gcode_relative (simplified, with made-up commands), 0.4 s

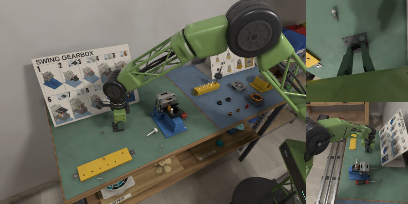R 986 -4 3, 0 0 -100, 39 -92 0, 22. Base. Camera 794 536 680, 7 -74 -67, -98 -16 8

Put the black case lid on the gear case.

G91 G1 X0.0 Y0.0 Z7.9 A0.0 B0.0 C0.0 S0.0
